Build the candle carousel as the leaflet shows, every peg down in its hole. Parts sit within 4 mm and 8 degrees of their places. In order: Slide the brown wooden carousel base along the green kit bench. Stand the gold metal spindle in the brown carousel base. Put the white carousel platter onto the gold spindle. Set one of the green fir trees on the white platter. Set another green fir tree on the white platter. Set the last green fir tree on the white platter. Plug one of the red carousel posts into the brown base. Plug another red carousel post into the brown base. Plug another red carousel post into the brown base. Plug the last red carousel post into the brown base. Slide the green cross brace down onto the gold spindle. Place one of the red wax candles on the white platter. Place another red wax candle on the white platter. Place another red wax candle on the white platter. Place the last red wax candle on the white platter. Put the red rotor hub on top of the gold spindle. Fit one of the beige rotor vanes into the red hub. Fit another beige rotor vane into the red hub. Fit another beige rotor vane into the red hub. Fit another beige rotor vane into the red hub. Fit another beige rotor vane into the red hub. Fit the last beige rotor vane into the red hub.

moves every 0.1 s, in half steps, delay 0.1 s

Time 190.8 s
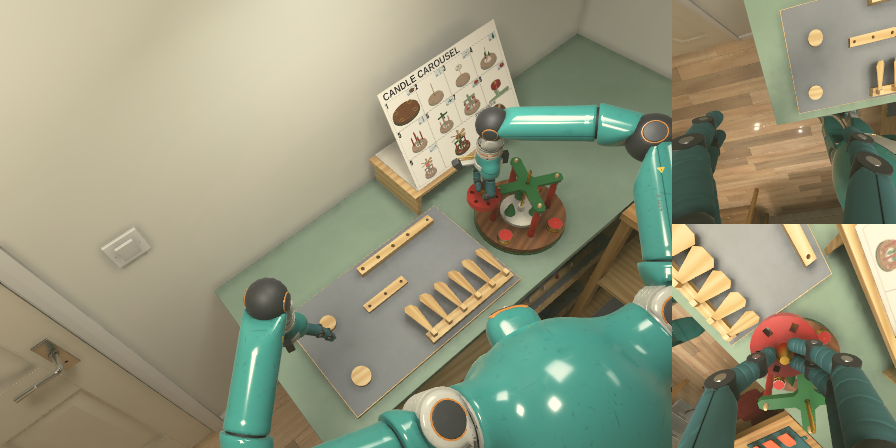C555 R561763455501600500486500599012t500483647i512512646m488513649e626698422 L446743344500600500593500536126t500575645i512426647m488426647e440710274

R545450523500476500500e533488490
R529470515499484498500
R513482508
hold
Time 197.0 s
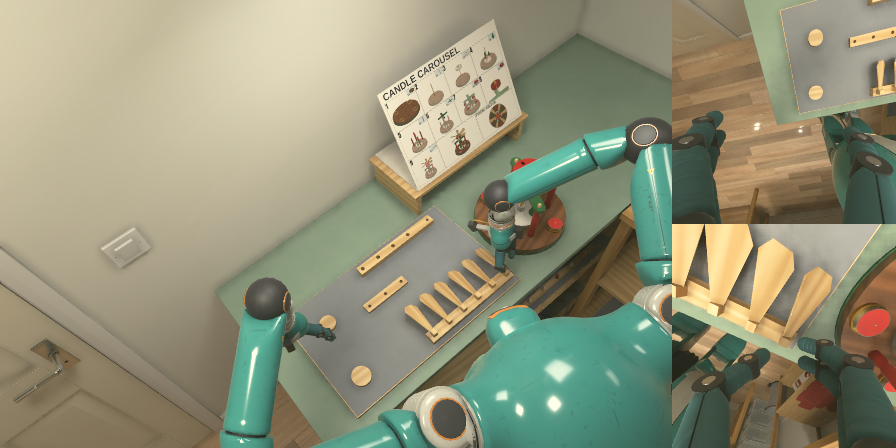C555 R566799419512598484540510591030t500476646i512523647m488523646e623705426 L446743344500600500593500536126t500575645i512426647m488426647e440711274

hold
R500500500
hold
Rt500505500i500504500m500497500
Ri500505500
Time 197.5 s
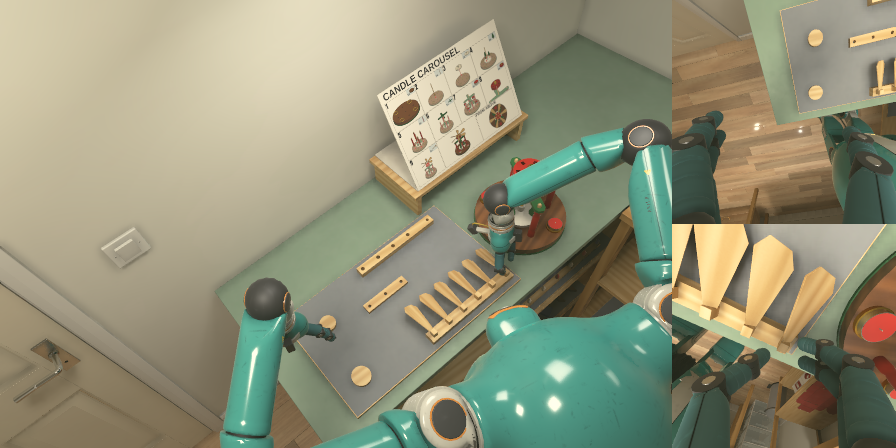C555 R566801419512598484540509591030t500476646i512523647m488523646e623706426 L446743344500600500593500536126t500575645i512426647m488426647e440711274

Rt500505500i500505500
Rt500505500i500506501
Ri500506501
Ri500505500
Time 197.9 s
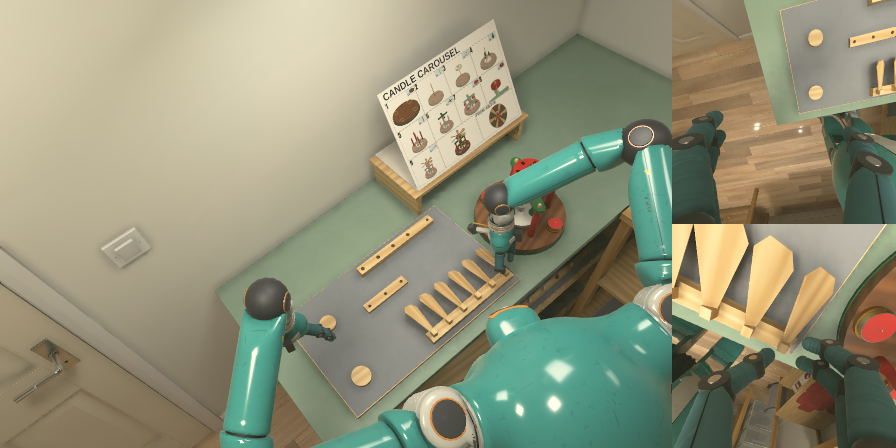C555 R566801419512598485540509591025t500483646i512530647m488520646e623705426 L446743344500600500593500536126t500575645i512426647m488426647e440711274

Ri500504500
Ri500504500
Ri500505500
hold
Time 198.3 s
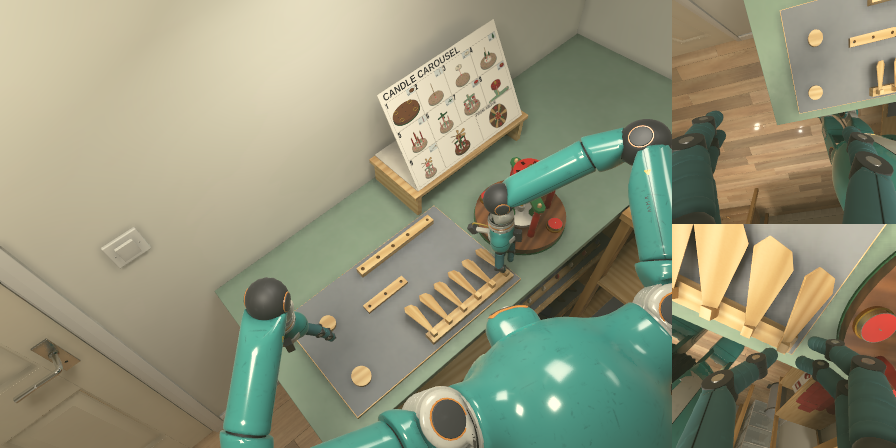C555 R566801419512598485540509591027t500484646i512536647m488520646e623705426 L446743344500600500593500536126t500575645i512426647m488426647e440711274

Ri500504499
Ri500504499
hold
R500502500
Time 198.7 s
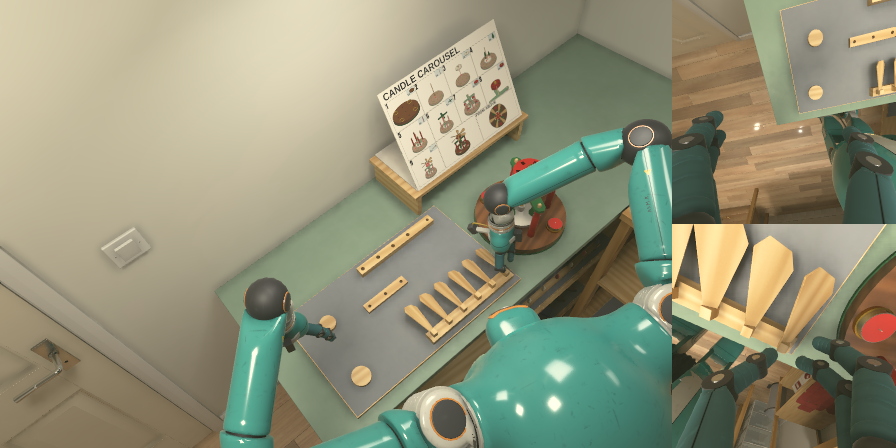C555 R566801419512598485540509591029t500484646i512540647m488520646e623705426 L446743344500600500593500536126t500575645i512426647m488426647e440711274

R499516498500502500500
R499530496
R500534497498502501500
R499528498
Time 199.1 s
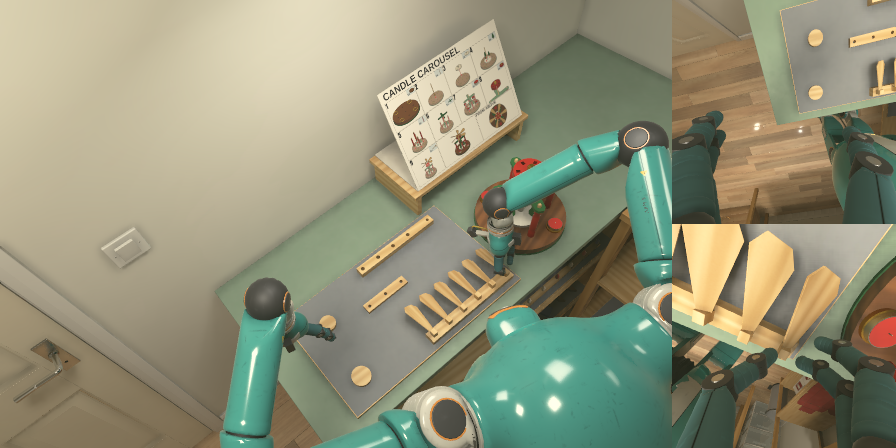C555 R566806419512598484541510590029t500484646i512541646m488520646e622708427 L446743344500600500593500536126t500575645i512426647m488426647e440711274

R500516500
hold
hold
Rt500503500m500497501
hold
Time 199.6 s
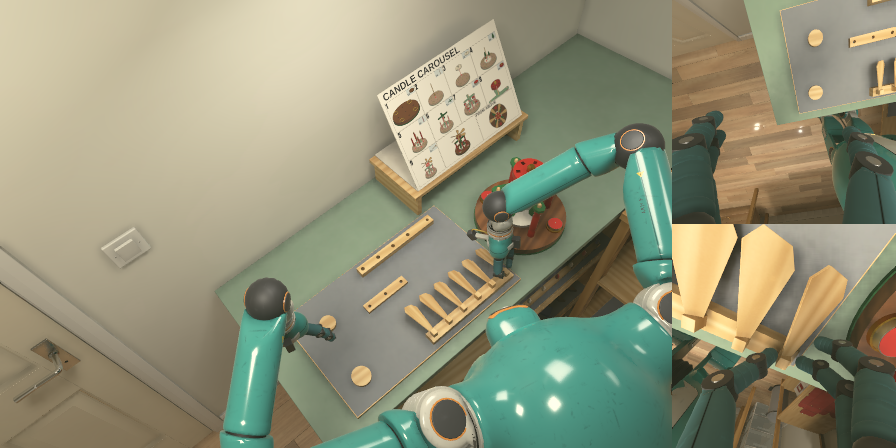C555 R566808419511598484541510590028t500485646i512541646m488520646e621710427 L446743344500600500593500536126t500575645i512426647m488426647e440711274

hold
Rm500497500
Rm500496500
Rm500496500
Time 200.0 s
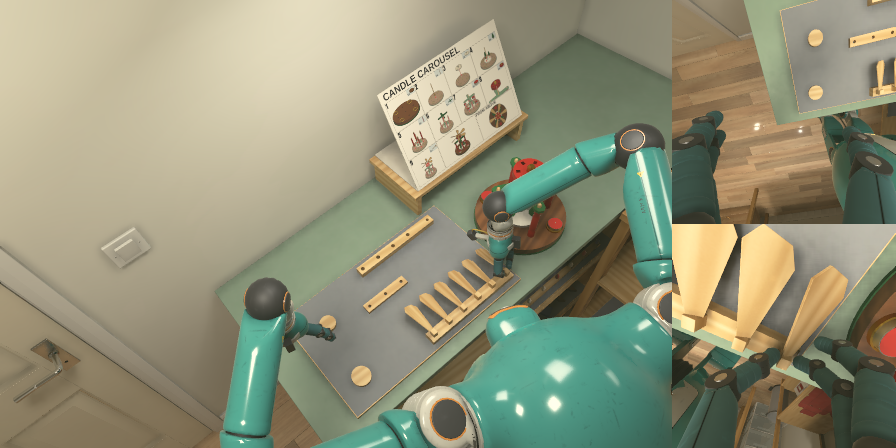C555 R566808419511598484541510590024t500487646i512541646m488516647e621710427 L446743344500600500593500536126t500575645i512426647m488426647e440711274

Rm500496500
Rm500495499
Rm500495499
Rt500501499m500494498
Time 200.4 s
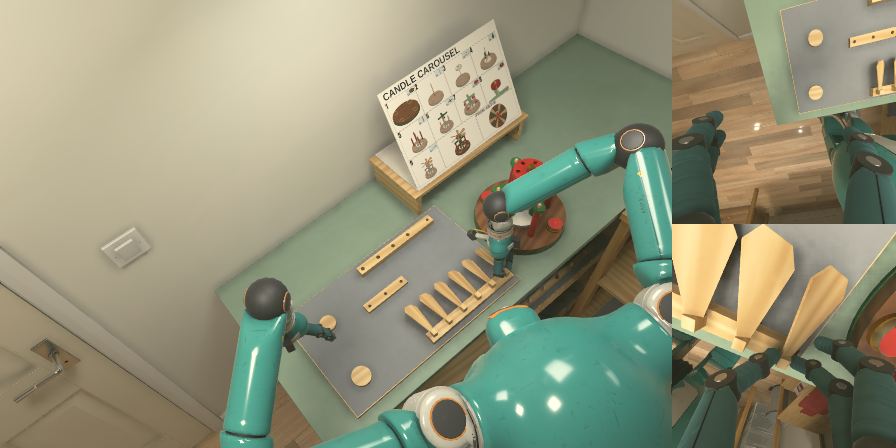C555 R566808419511598484541510590023t500487646i512541646m488512647e621710427 L446743344500600500593500536126t500575645i512426647m488426647e440711274

Rt500502499
Rt500503499
R500498500t500504499
R500486500t500505499
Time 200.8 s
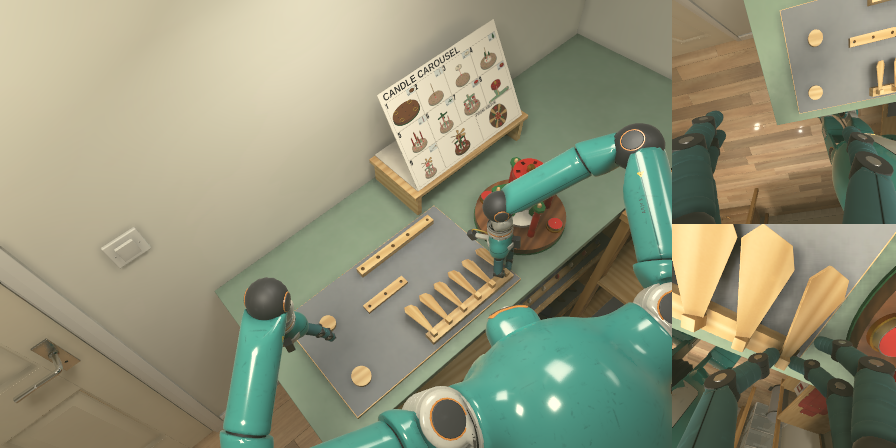C555 R566807419511598484542510590022t500487646i512541646m488511647e621710427 L446743344500600500593500536126t500575645i512426647m488426647e440711274

R500470500
R500448500
R498430501502500499500e512458483
R501418502e517452480
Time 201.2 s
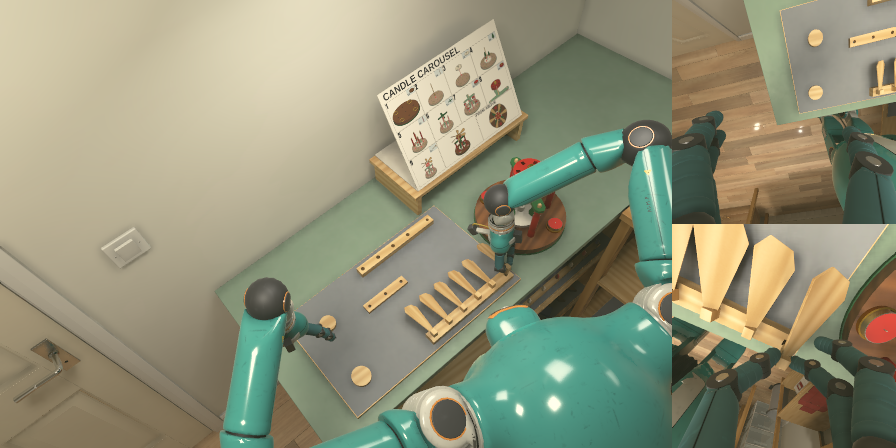C555 R566797419511598484541510590021t500488646i512541646m488512647e624704425 L446743344500600500593500536126t500575645i512426647m488426647e440711274

R501414502e519456478
R502414509
R505412519
R511420534500504500500
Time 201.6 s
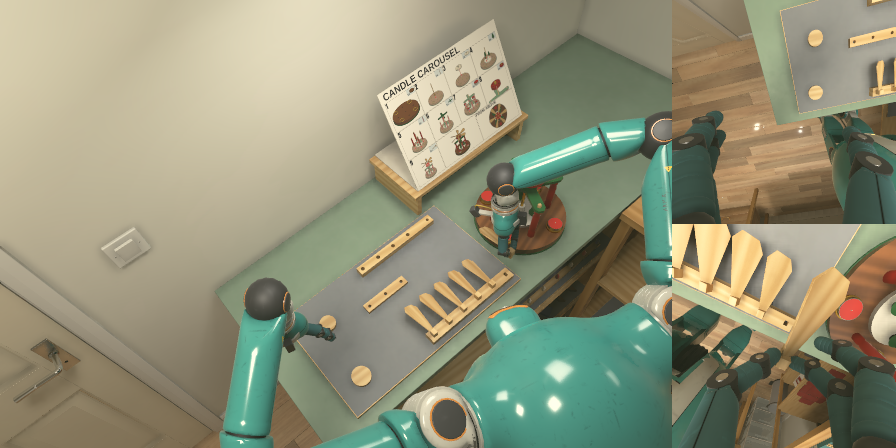C555 R567778421511598484541510591021t500488646i512541646m488512647e629696421 L446743344500600500593500536126t500575645i512426647m488426647e440711274

R515424554500508500500
R521436574500508500500
R525448586500510500500
R529456591500510500500e504500499
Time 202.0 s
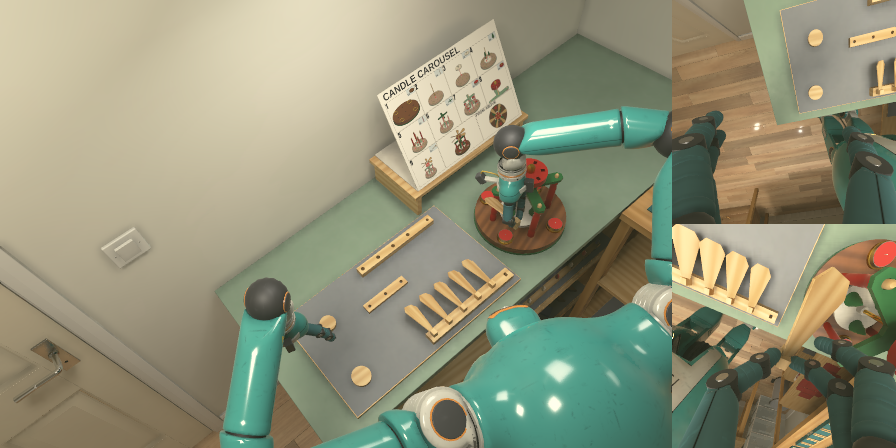C555 R571764435509598484547510588021t500488646i512541646m488512647e634694419 L446743344500600500593500536126t500575645i512426647m488426647e440711274

R529458594501510502500e497498500
R527458595503510500500
R527458595503510500500
R527458595502510499500
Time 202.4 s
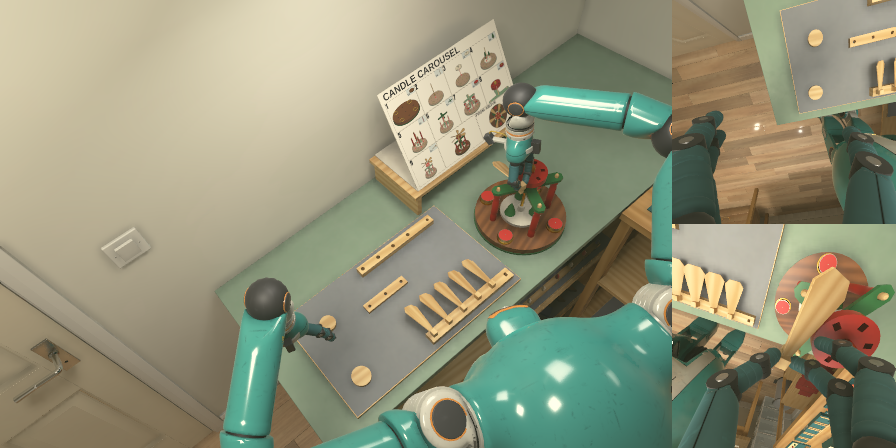C555 R577755455507598484553510584021t500488646i512541646m488512647e632695420 L446743344500600500593500536126t500575645i512426647m488426647e440711274

R527462592502510499500
R524486582501510502500
R520512565501508502500
R513530540
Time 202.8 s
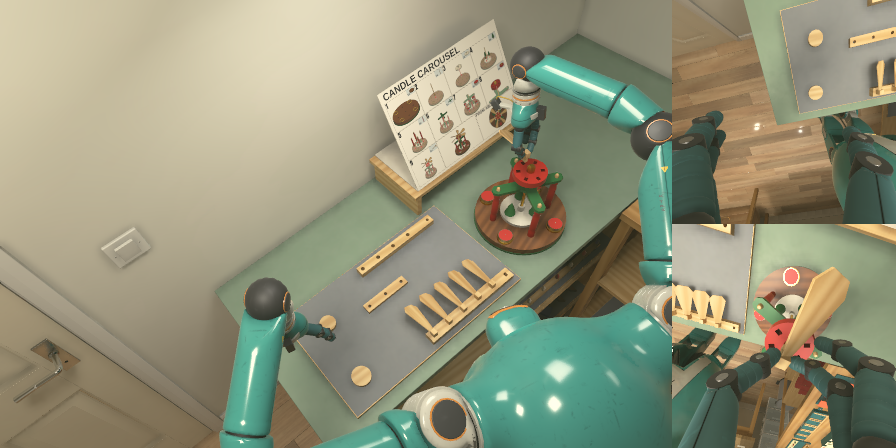C555 R583752472505598483559511580021t500488646i512541646m488512647e624700423 L446743344500600500593500536126t500575645i512426647m488426647e440711274

R505532516
R500520503
hold
R500500500
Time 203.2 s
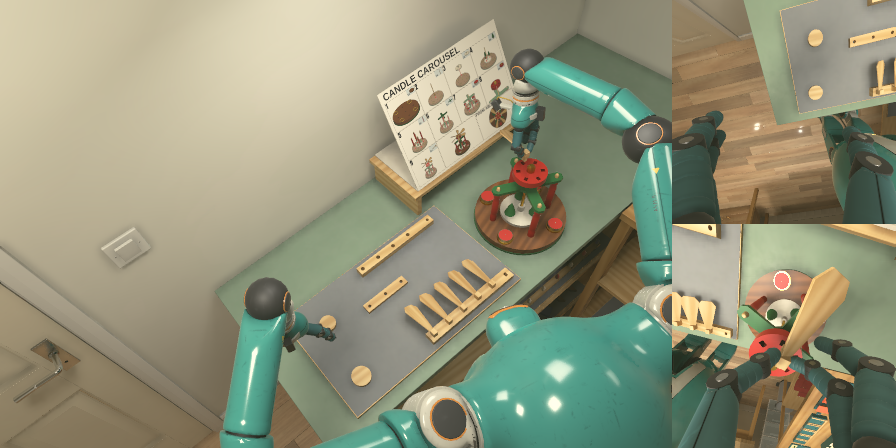C555 R583756474505598484559510580021t500488646i512541646m488512647e624702424 L446743344500600500593500536126t500575645i512426647m488426647e440711274

hold
hold
R499502498503498500500
R498504497506496501500
R498504497506494501500
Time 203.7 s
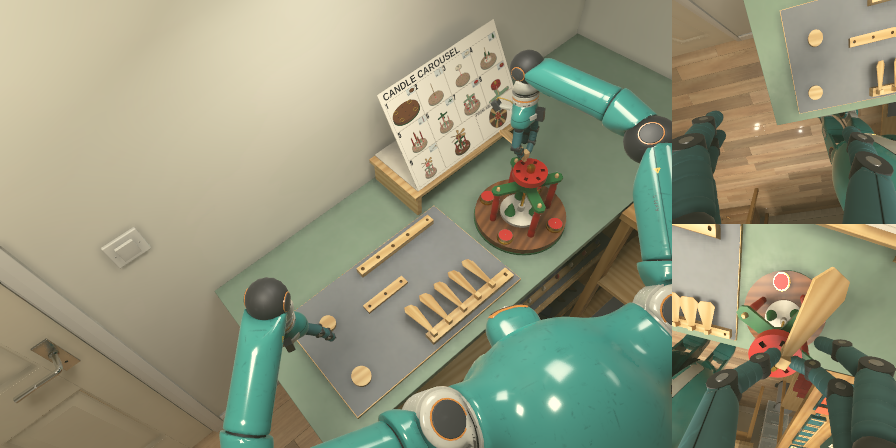C555 R583756474505599486558509581021t500488646i512541646m488512647e625702424 L446743344500600500593500536126t500575645i512426647m488426647e440711274

R498502497504494499500e505488494
R498502497503496500500
R498502497503498500500
hold
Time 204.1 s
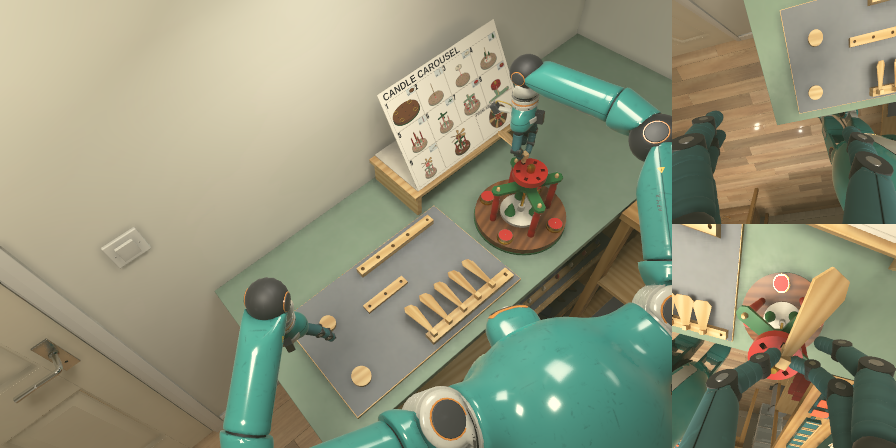C555 R583757474506599489555506583021t500488646i512541646m488512647e626700423 L446743344500600500593500536126t500575645i512426647m488426647e440711274

hold
hold
R501506502
R501510502499498498500
R500514500
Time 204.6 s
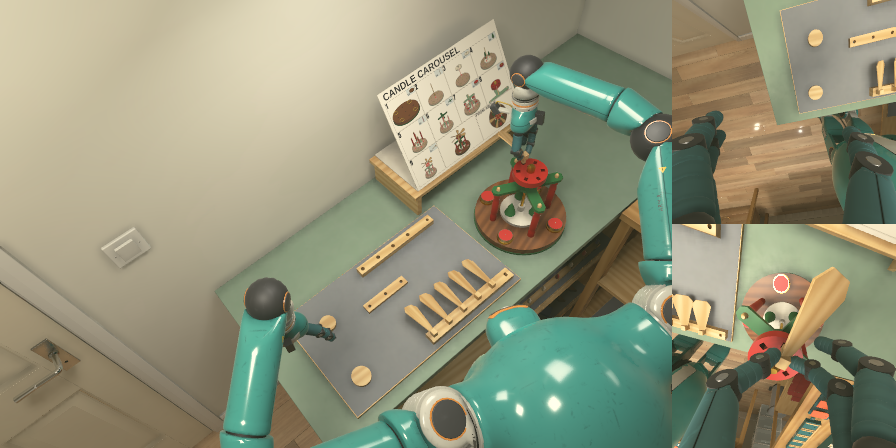C555 R583758474506599489555506583021t500488646i512541646m488512647e626700423 L446743344500600500593500536126t500575645i512426647m488426647e440711274

R500516500
R500518500
R500518500
R500512500
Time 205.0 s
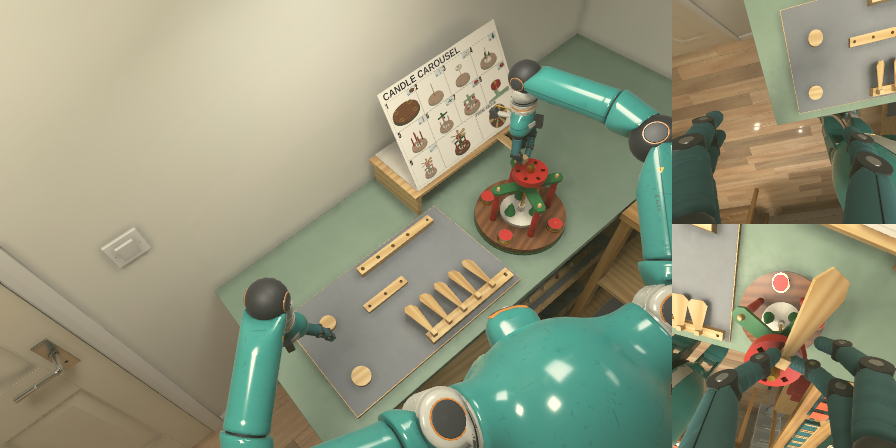C555 R583761474507599488555506584021t500488646i512541646m488512647e626702424 L446743344500600500593500536126t500575645i512426647m488426647e440711274

hold
hold
R500500500t500496499m500503499
Rt500497499
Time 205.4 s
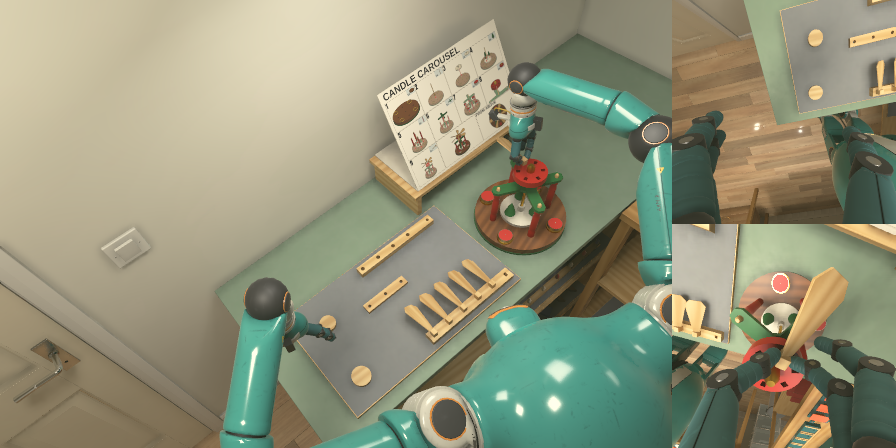C555 R583762474507599488555506584022t500488646i512541646m488512647e627702424 L446743344500600500593500536126t500575645i512426647m488426647e440711274

Rt500497499
Rt500496500m500504500
Rt500498501m500505501
Rt500500501
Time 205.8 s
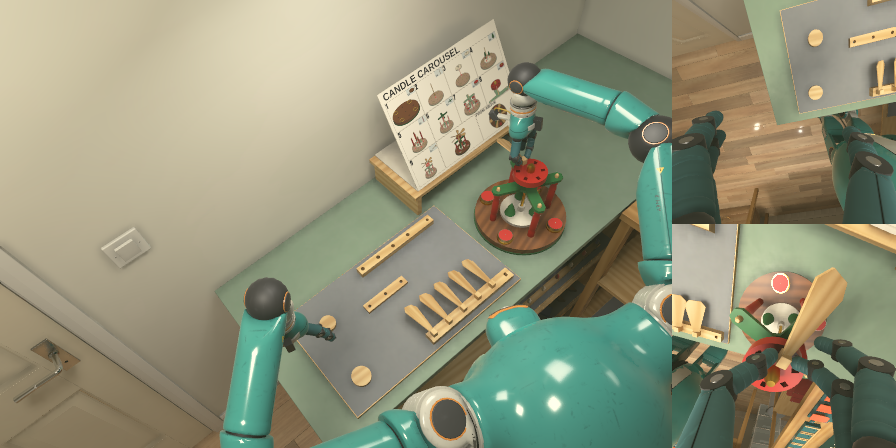C555 R583762474507599488555506584028t500483645i512541646m488516646e627702424 L446743344500600500593500536126t500575645i512426647m488426647e440711274

hold
hold
Rm500501500
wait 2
R500474500
R498450497
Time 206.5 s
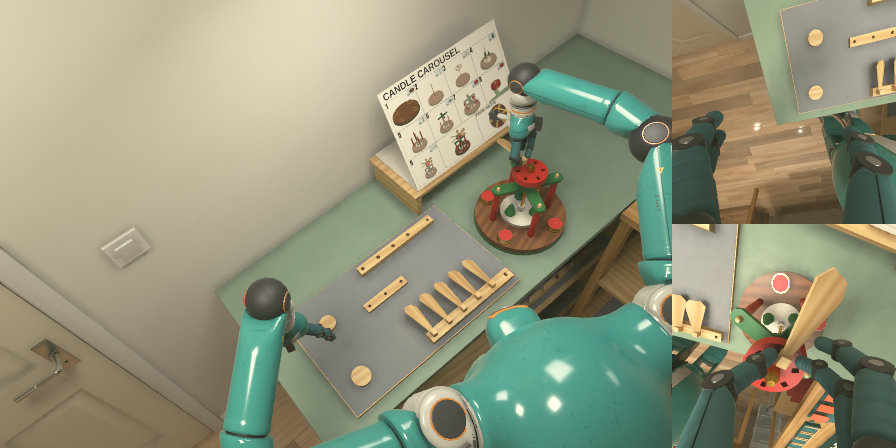C555 R583762474507599488555506584029t500484646i512541646m488519647e626702424 L446743344500600500593500536126t500575645i512426647m488426647e440711274

R489438476
R480450450499498498500
R471486429497494500500e517470482
R464528417497492500500
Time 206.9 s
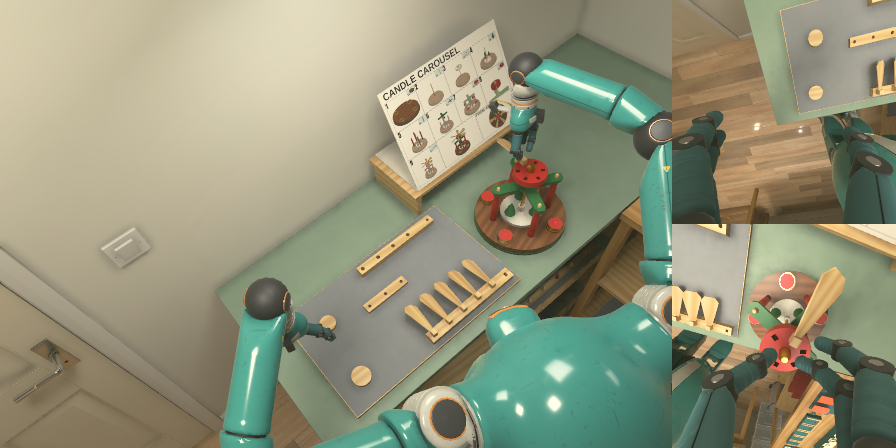C555 R580751467507599488554506584029t500484646i512541646m488520647e628695421 L446743344500600500593500536126t500575645i512426647m488426647e440711274

R464548412497492500500
R464554412496494498500
R462552411497494500500
R462552411497494500500e492496499
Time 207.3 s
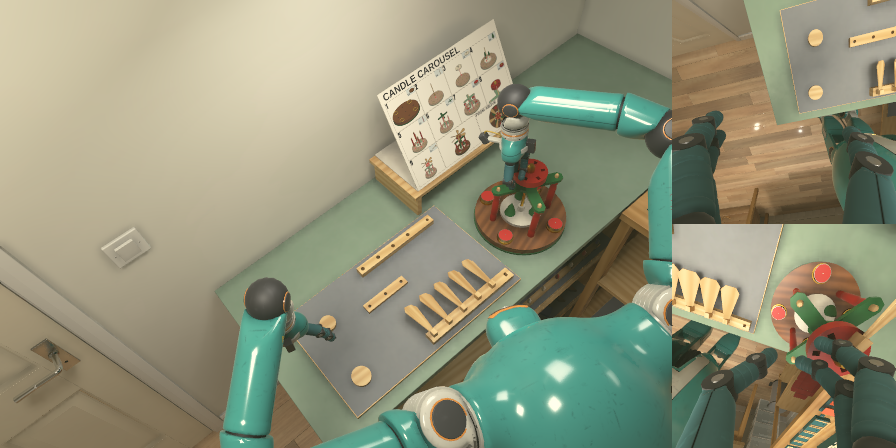C555 R572761448509599487549507587029t500484646i512541646m488520647e630695420 L446743344500600500593500536126t500575645i512426647m488426647e440711274

R464552412497492500500
R464554412497492500500
R465556414497494500500
R464556417497494500500
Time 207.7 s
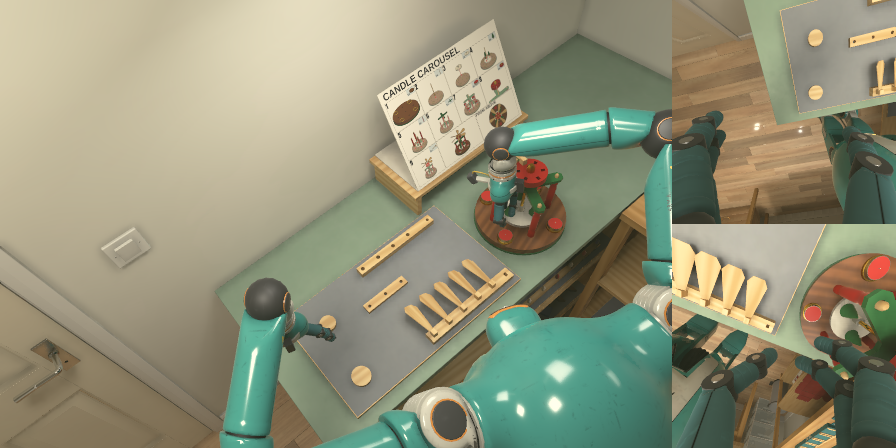C555 R564773429511598486544508589029t500484646i512541646m488520647e625695421 L446743344500600500593500536126t500575645i512426647m488426647e440710274

R468562424497494500500e454512509
R473572435497494500500e453518511
R482580453497496500500e458530514
R488582471e465534514
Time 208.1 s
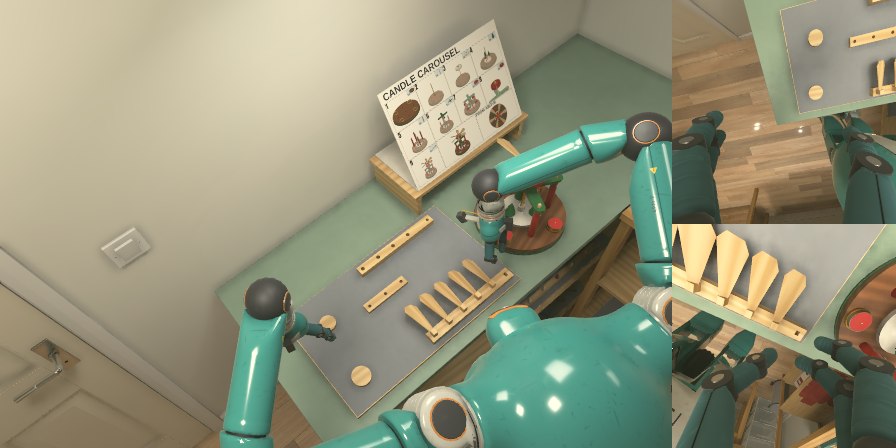C555 R557787414512598485540509591029t500484646i512541646m488520647e616699423 L446743344500600500593500536126t500575645i512426647m488426647e440710274

R495572486498500501500e475534514
R498550494
R500528500
hold
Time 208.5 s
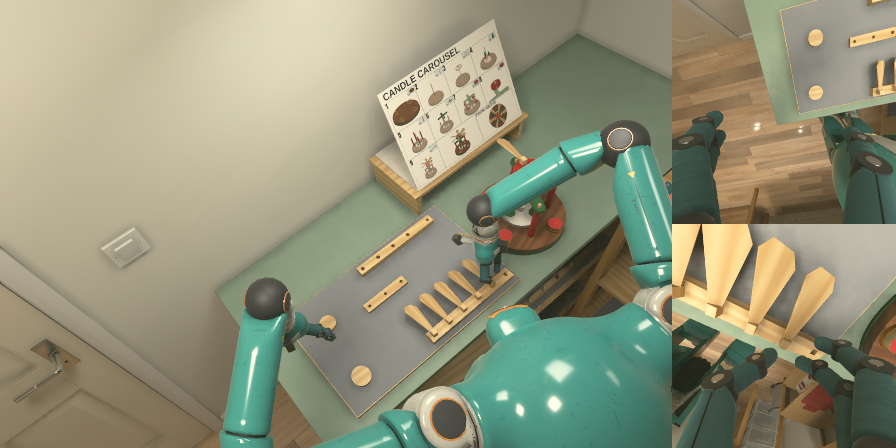C555 R556800411512598484540510591029t500484646i512541646m488520647e611705425 L446743344500600500593500536126t500575645i512426647m488426647e440711274

hold
hold
R500514500500502500500
R500528500501504502500
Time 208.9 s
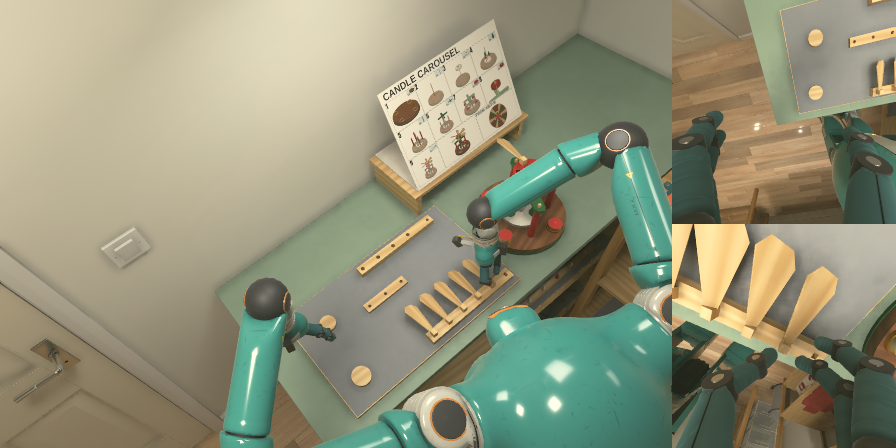C555 R556802411512598484541510591029t500484646i512541646m488520647e611705425 L446743344500600500593500536126t500575645i512426647m488426647e440711274

R500532500
R499526498
R500516500
hold
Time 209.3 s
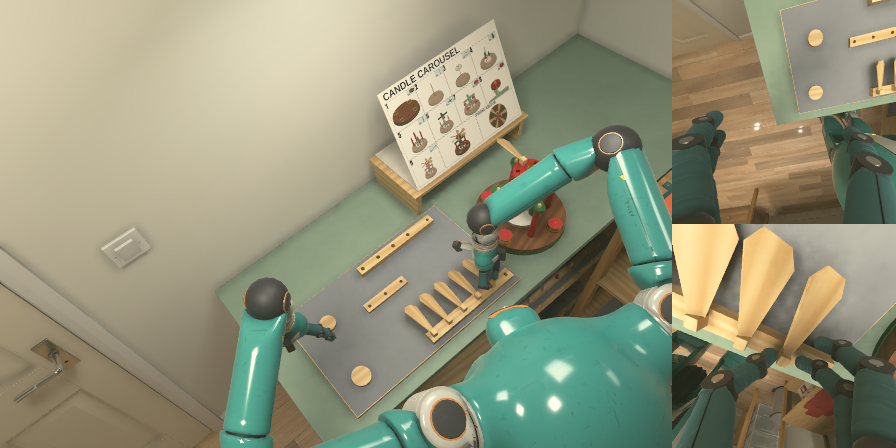C555 R556807411511598485542509590029t500484646i512541646m488520647e610709426 L446743344500600500593500536126t500575645i512426647m488426647e440711274

R500500500
hold
Rt500503500m500497501
hold
Rt500503500m500497500
Rm500495499
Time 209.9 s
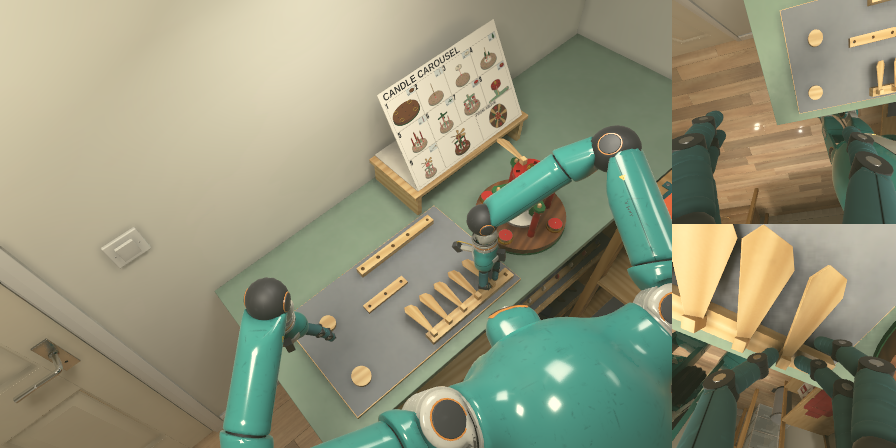C555 R556807411511598485542509590026t500486646i512541646m488517648e610709426 L446743344500600500593500536126t500575645i512426647m488426647e440711274

Rm500495499
hold
Rm500496499
Rm500496499
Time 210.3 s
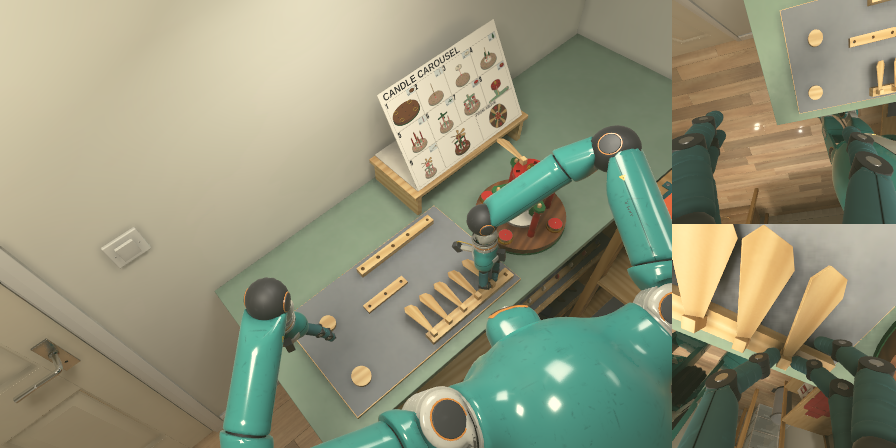C555 R556807411511598485542509590023t500487646i512541646m488513647e610709426 L446743344500600500593500536126t500575645i512426647m488426647e440711274

Rt500501499
hold
Rt500502498
Rt500503498
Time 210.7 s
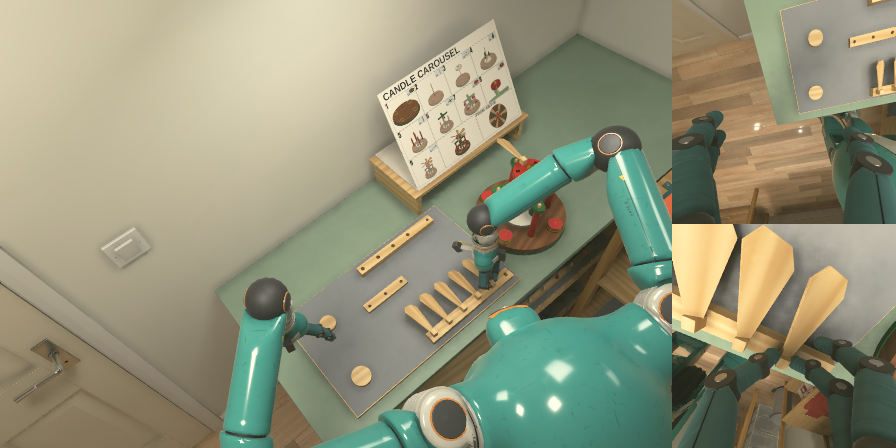C555 R556807411511598485542509590023t500487645i512541646m488512647e610709426 L446743344500600500593500536126t500575645i512426647m488426647e440711274

Rt500503499m500497500
R500498500
R500486500
R500470500
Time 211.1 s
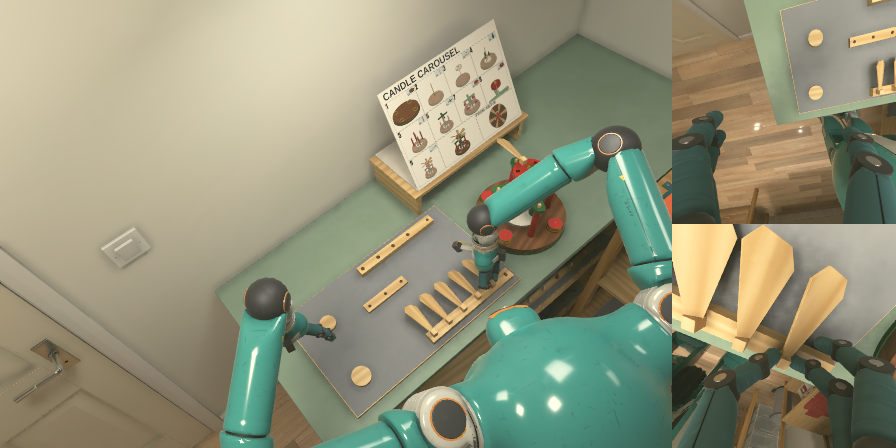C555 R556807411511598485542509590022t500488645i512541646m488513648e610708426 L446743344500600500593500536126t500575645i512426647m488426647e440711274

R500446500
R501428502e519458485
R503418508e524454482
R506414515499498498500e527458482
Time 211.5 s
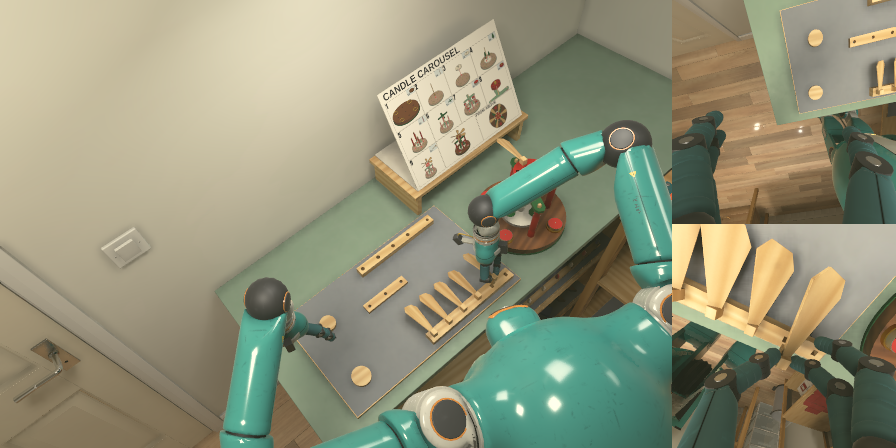C555 R556795411511598485542509590022t500488645i512541646m488513648e615700423 L446743344500600500593500536126t500575645i512426647m488426647e440711274

R511414532500490500500
R519422548500480500500
R525432566503466500500
R530442580503456500500
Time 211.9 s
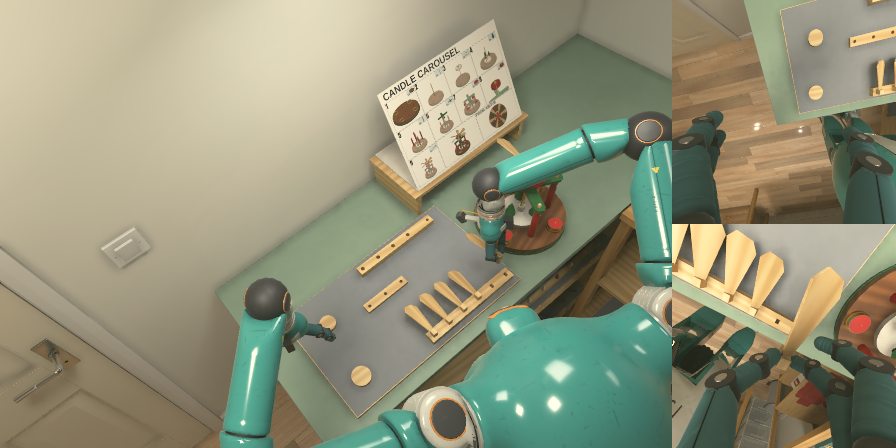C555 R559777419512598486532509594022t500488645i512541646m488512648e623695421 L446743344500600500593500536126t500575645i512426647m488426647e440711274

R534450587503456500500
R535454589501458502500
R535454589501456502500e522498496
R535452589503456500500
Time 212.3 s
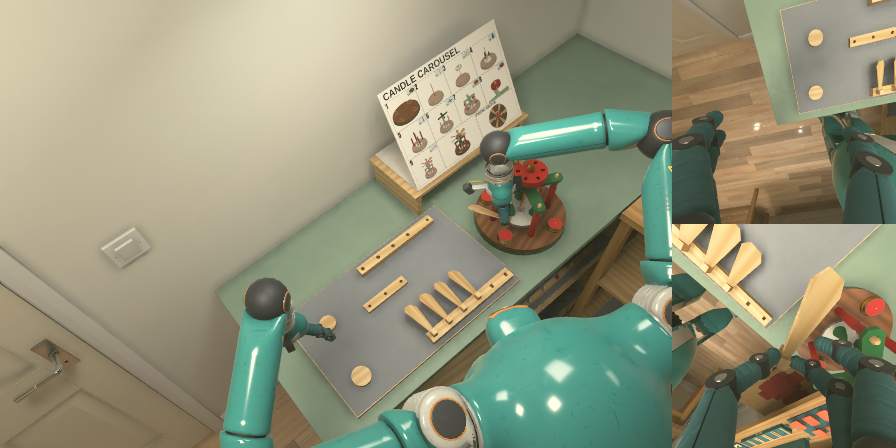C555 R567766438514599492500508600022t500488645i512541646m488513648e629695421 L446743344500600500593500536126t500575645i512426647m488426647e440711274

R535452589503458500500
R536456588501458502500
R533462580501458502500
R525470566501462502500
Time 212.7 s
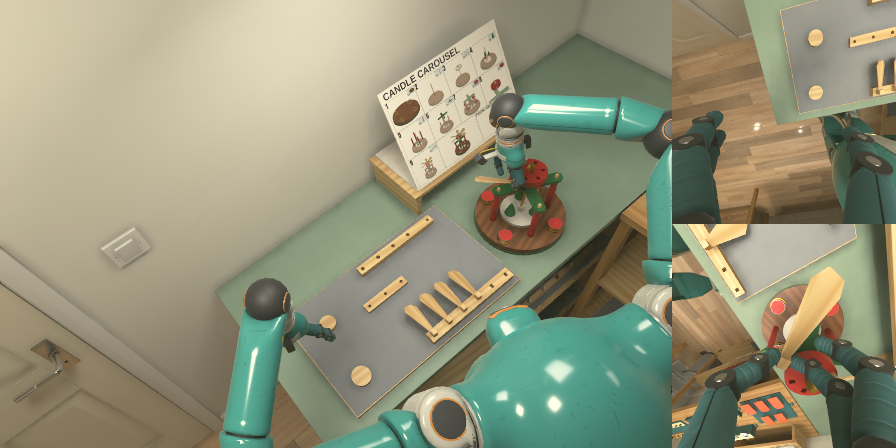C555 R575756457514599498469506595022t500488645i512541646m488513648e631696421 L446743344500600500593500536126t500575645i512426647m488426647e440711274

R515494544501478502500
R510514523
R504516509502498499500
hold
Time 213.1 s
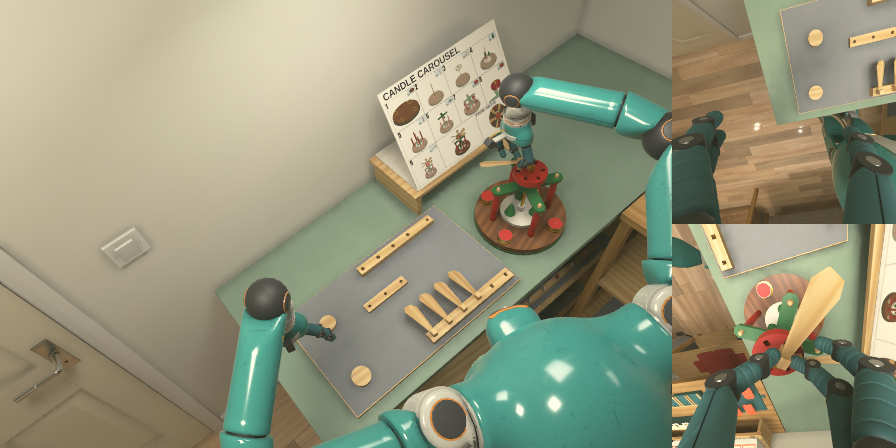C555 R578755465513599501457505590022t500488645i512541646m488513648e631698422 L446743344500600500593500536126t500575645i512426647m488426647e440711274

hold
hold
hold
R498504501501502504500
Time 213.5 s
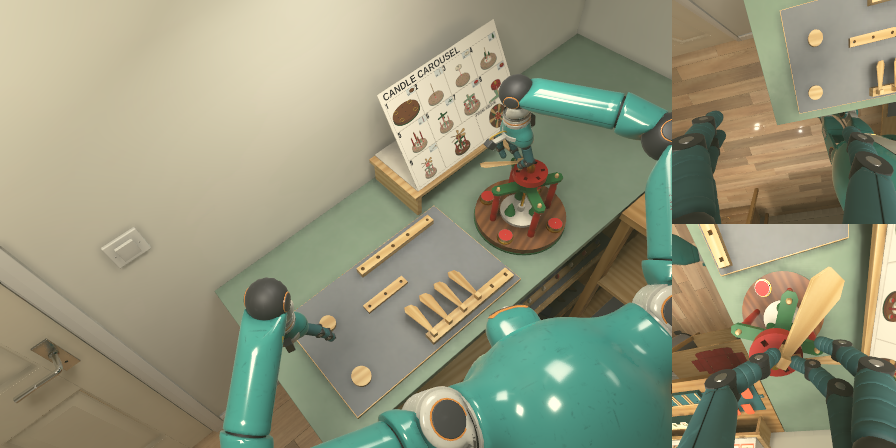C555 R578756465514599501456505590022t500488645i512541646m488512648e631698422 L446743344500600500593500536126t500575645i512426647m488426647e440711274

R498506501503504508500
R500508500503504508500
R500506500502502506500
hold
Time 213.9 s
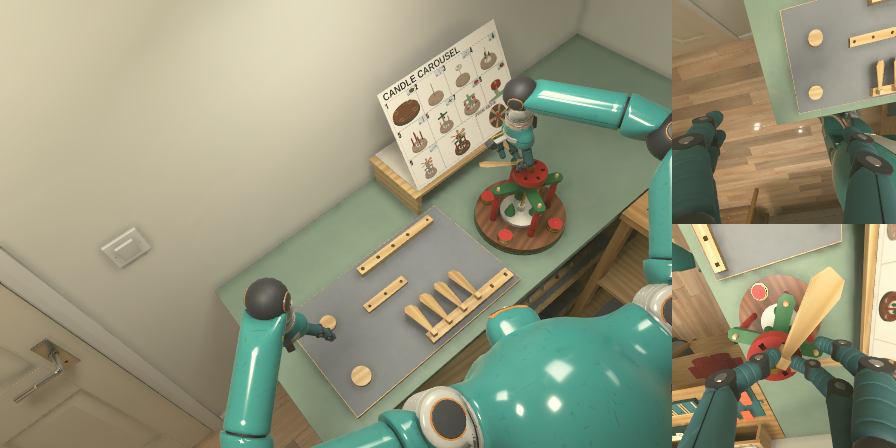C555 R578757465509600503458501591022t500488645i512541646m488512648e633699422 L446743344500600500593500536126t500575645i512426647m488426647e440711274

hold
hold
R501506502
R501510502499500498500
R503514500
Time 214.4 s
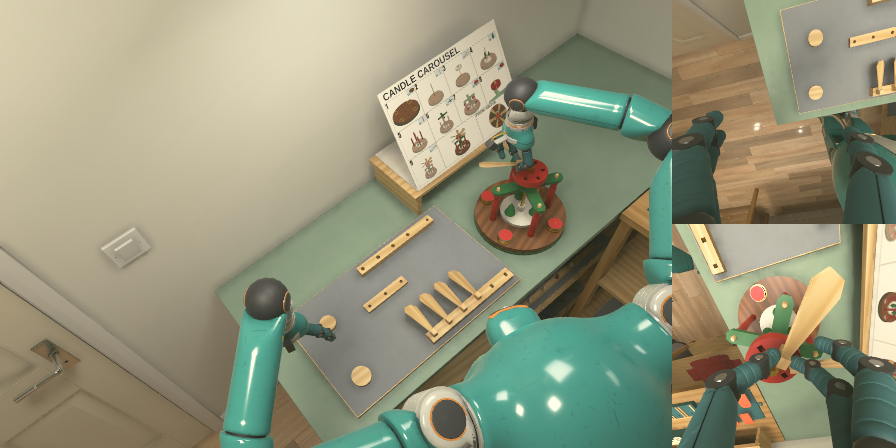C555 R578758466509600502458501591022t500488645i512541646m488512648e633700422 L446743344500600500593500536126t500575645i512426647m488426647e440711274

R500516500e499498498
R500520500
R499518498
hold
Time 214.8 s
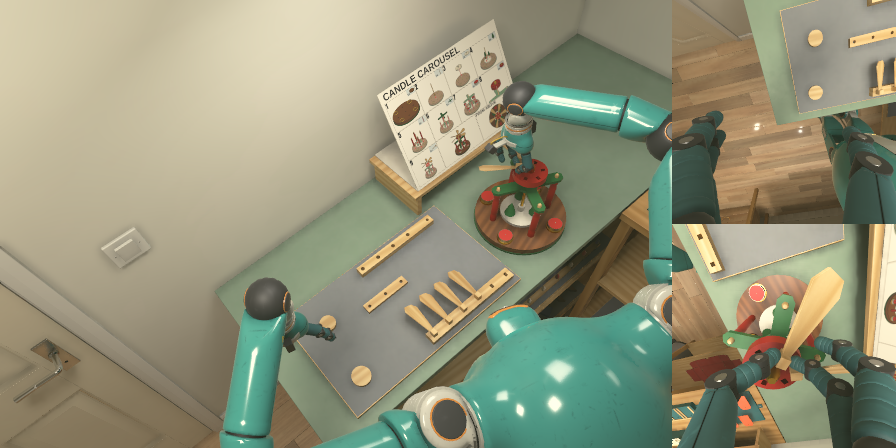C555 R578762465509600502458502591022t500488645i512541646m488512648e633700422 L446743344500600500593500536126t500575645i512426647m488426647e440710274

hold
hold
hold
R500502500t500497500m500503499
Rt500495500
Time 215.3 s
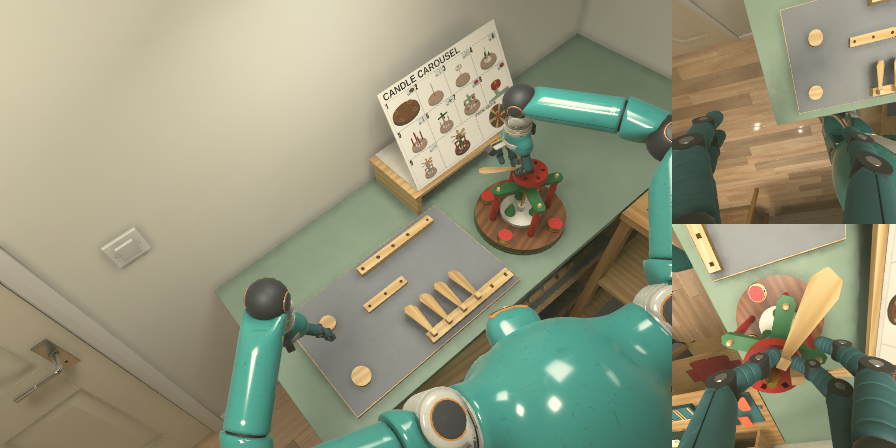C555 R578762465509600502458502591022t500487645i512541646m488513647e633700422 L446743344500600500593500536126t500575645i512426647m488426647e440710274

hold
Rt500498500m500505500
Rt500501500
hold
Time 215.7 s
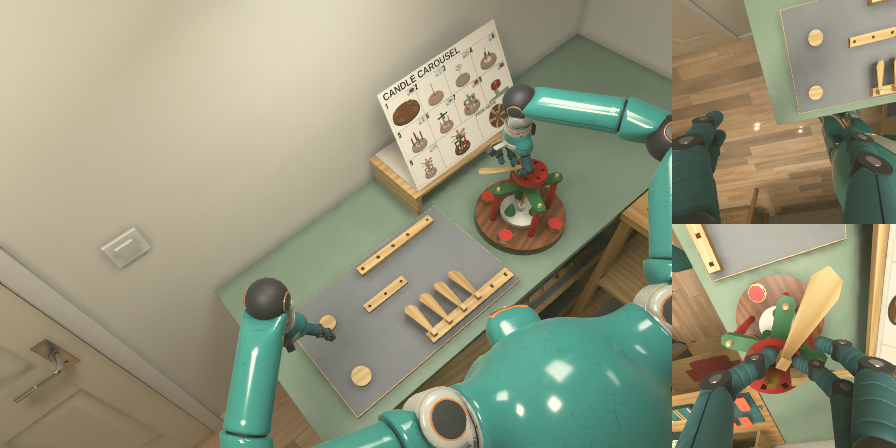C555 R578763465509600502458502591029t500484645i512541646m488518647e633700422 L446743344500600500593500536126t500575645i512426647m488426647e440710274

hold
Rt500500501m500501500
hold
hold
hold
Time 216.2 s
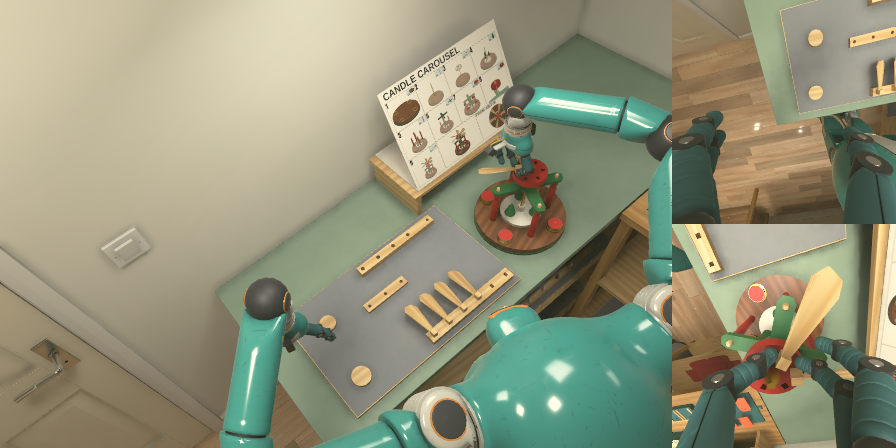C555 R578763465509600502458502591029t500484646i512541646m488519647e633700422 L446743344500600500593500536126t500575645i512426647m488426647e440710274

hold
R500474500
R498450497
R489440478502502499500
